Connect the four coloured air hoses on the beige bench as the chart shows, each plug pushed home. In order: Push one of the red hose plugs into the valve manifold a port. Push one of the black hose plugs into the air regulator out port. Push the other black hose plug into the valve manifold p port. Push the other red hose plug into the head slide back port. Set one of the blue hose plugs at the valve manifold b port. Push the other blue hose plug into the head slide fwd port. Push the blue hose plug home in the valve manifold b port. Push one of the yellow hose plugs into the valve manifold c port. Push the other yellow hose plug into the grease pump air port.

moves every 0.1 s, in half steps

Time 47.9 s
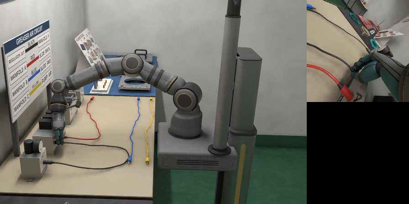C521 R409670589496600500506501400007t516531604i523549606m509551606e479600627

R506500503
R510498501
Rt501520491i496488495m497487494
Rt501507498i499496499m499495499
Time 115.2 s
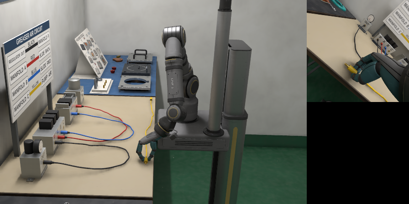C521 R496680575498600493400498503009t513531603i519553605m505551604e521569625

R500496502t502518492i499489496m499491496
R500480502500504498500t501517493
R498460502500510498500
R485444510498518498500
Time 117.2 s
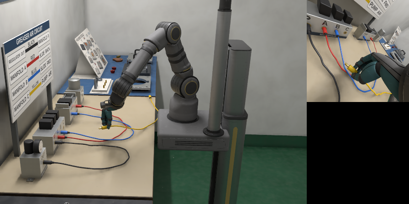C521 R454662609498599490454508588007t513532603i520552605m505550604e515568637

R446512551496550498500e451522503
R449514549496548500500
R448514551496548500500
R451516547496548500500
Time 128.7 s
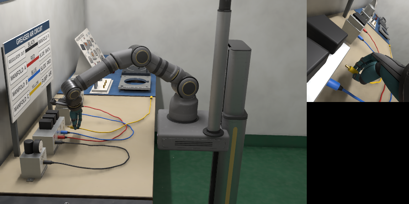C521 R418670623492599487519514597008t509532603i520552605m505553606e486591634

R494500501501502492500
R488502503499506486500
R484504502500508480500t502512495
R482504502500508482500
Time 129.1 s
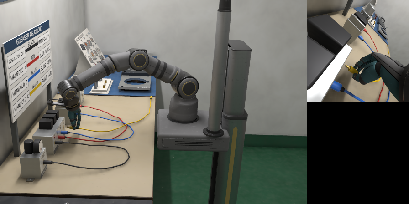C521 R416670623498599487522513597008t509532603i520552605m505553606e483596633

R484502502499504486500
R486502503
hold
R496500502
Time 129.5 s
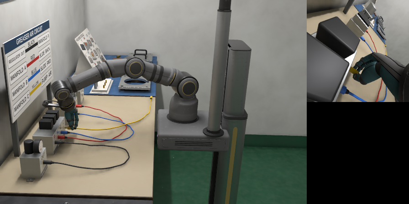C521 R414671623504599487525512596008t508533602i520552605m505553606e479604632

hold
Rt501512496i500494499m500493497
hold
hold
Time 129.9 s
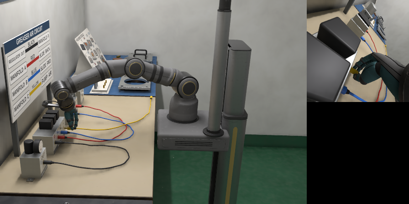C521 R414671623503599487525512596007t507533602i520551605m506553606e479604632

hold
R500496504
R499496506i499497499m499492497
R497496506
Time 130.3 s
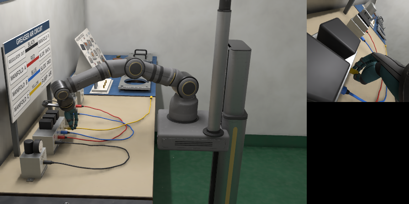C521 R414670623503599487525512596007t507533602i521551605m506554606e479604632

R496498504
R494498503
R492500503
R490500503
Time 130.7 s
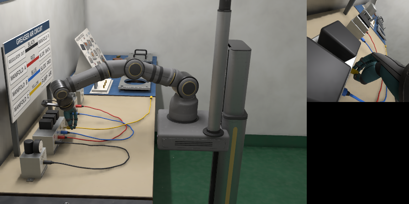C521 R413670624503599487525512596007t507533602i520551605m505554606e479605632

R490500501t504512495i499496498
Rt505513495i499495498m499491496
Rt506514494i499494497m500489495
Rt506515493i499492497m500487494
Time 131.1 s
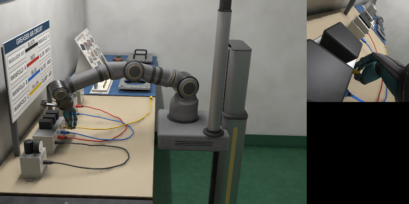C521 R412670624504599487525512596006t506535602i520551605m505555607e478607632

Rt507516493m500486494
hold
hold
R510498499
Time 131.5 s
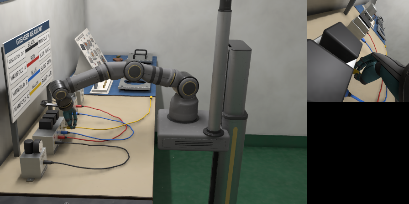C521 R412670624504599487525511596006t506535601i521551605m505555607e478607632

R528498499
R546502501504494504500
R558508504507488507500t505510497i498495499m499489496
R558514506513478509500m499490496
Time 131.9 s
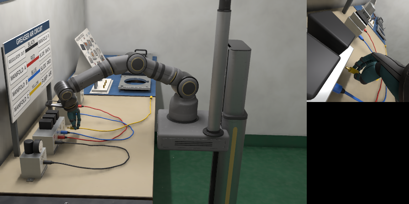C521 R418671624502599489522510597006t507535602i521552605m506555606e482597633

R552518507517470512500t505512495i498494498m499489495
R545524509521466514500t505512495i499495498m499491496
R538528506519466514500t504512495m500492497
R525534507513476509500t504513495i499494498
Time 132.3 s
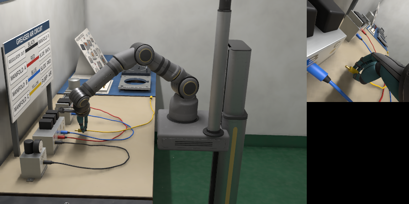C521 R426675625495600499504501600007t508533602i521552605m505554606e489588631

R514534503t502509497i499496499m500494498e500500496
R504524502t501503499i500498500m499498499
Rt500499500i500501500m499500500
R500504502t500499500i500501500m500501500
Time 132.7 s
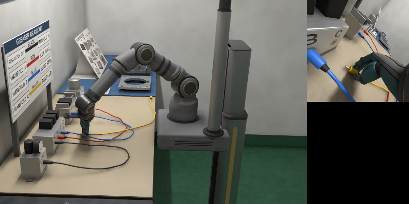C521 R427679625493600502499498600009t508532603i521553605m505555606e489588630

Rt500498500i500502500m500502500
Rt500498500i500503500m500503500
Rt501493501i500506500m500506500
Rt503492501i499504500m500506499
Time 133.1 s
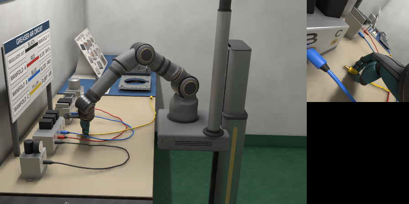C521 R427679625493600502499498600015t508529603i521556605m505556606e489588630

Rt503492501i499502500m501506499
Rt503495501m501503499
R500496500t502497501m500499500
R500484500m500497500
